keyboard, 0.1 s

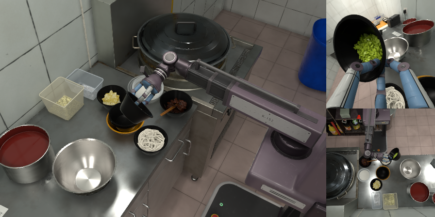R -63 960 889, -57 31 -76, -31 77 55, 0, tips 0 -10 146, 7 4 145, -4 4 146. Camera 1256, 4 74 67, 100 -5 0

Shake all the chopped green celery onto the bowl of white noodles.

> x1
